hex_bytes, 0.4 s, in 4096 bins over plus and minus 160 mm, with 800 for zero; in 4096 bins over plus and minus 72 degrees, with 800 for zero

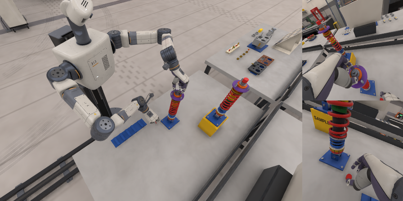R 62 931 527, 26 94 22, 65 0 -76, 21, tips 15 22 124, 15 72 125, 6 43 74, -10 40 66, -21 39 60. L 177 622 541, -9 97 -24, -93 0 37, 12, tips 15 -28 124, 15 -66 126, 7 -43 74, -10 -40 66, -21 -39 60. Base. Camera 987, 2 80 60, 100 -3 0

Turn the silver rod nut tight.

800800800800800800C6D8008008008008008008008008008008008008008008007FE8057FD87D7FF63FFFF80B78B7DC8108807D58018027E88008007E78038017EB800800800
